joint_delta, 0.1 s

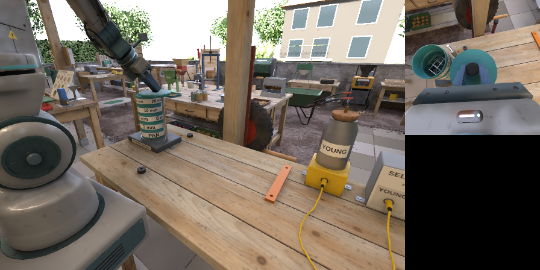R joints 13 1 42 128 124 -33 88, 495 129 294, 63 -16 -76, -27 -96 -1, 29. Torso joints 582. Base. Camera -32 -388 408, 79 46 -40, 50 -86 -1

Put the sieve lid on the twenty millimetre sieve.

R453515534488487477525471 B500500500
